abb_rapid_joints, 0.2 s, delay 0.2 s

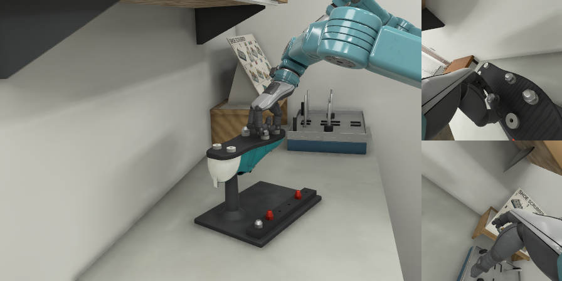R joints 118 41 -72 99 78 -98 55, 533 -196 353, 0 0 -100, 100 0 0, 96, tips 15 -12 123, 21 106 124, 4 106 125. L joints 125 28 -113 96 83 -101 127, 544 223 196, 0 0 -100, -40 -92 0, 9, tips 17 -29 106, 18 -62 108, 6 -44 74. Torso joints 275. Base. Camera 197 1125 470, 47 -84 -28, -88 -48 -5
T_ROB_R: MoveAbsJ [118.1,41.5,-71.8,99.2,77.9,-98.2,54.7], vmax, fine, tool0;
T_ROB_R: g_MoveTo 96.0;
T_ROB_R: Set_thumb [15.0,-12.0,123.1];
T_ROB_R: Set_index [21.2,105.6,124.3];
T_ROB_R: Set_middle [4.0,106.3,125.3];
T_ROB_L: MoveAbsJ [125.1,28.4,-113.2,95.7,82.9,-101.2,126.7], vmax, fine, tool0;
T_ROB_L: g_MoveTo 8.7;
T_ROB_L: Set_thumb [17.5,-29.2,105.8];
T_ROB_L: Set_index [18.0,-62.2,107.7];
T_ROB_L: Set_middle [5.8,-43.6,74.0];
Set_torso [274.5];
Set_base [0.0,0.0,0.0];

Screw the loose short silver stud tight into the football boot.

T_ROB_R: MoveAbsJ [118.1,41.5,-71.7,99.1,77.9,-98.2,54.7], vmax, fine, tool0;
T_ROB_L: MoveAbsJ [126.6,43.5,-112.0,110.7,70.6,-80.3,91.3], vmax, fine, tool0;
T_ROB_L: g_MoveTo 0.0;
T_ROB_L: Set_thumb [17.5,-33.2,104.8];
T_ROB_L: Set_index [19.0,-56.2,105.7];
T_ROB_L: Set_middle [6.5,-43.6,68.7];
Set_base [0.1,-0.1,0.0];
